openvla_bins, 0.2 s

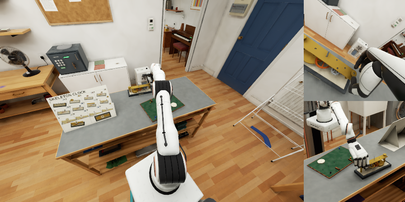R -28 -195 1169, 0 70 72, -31 -68 66, 18, tips 20 37 155, 25 91 156, 9 62 105, -14 57 94, -30 56 84. Camera 783, 0 -70 -72

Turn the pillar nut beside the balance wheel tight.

117 129 127 128 128 128 22 129 129 127 128 128 128 128 128 128 128 128 128 128 128 128
